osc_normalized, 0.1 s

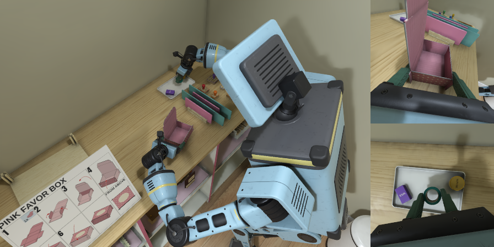R 728 -360 876, 35 2 -94, 4 -100 -1, 41. L 537 43 864, 4 -87 -50, -100 -5 1, 92. Base. Camera 144 628 1867, 31 -55 -78, -88 -47 -1

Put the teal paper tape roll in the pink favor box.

[-0.091, 0.042, 0.097, -0.001, 0.008, -0.001, 0.44, 0.000, 0.000, 0.000, 0.000, 0.000, 0.000, -0.50, 0.000, 0.000, 0.000]
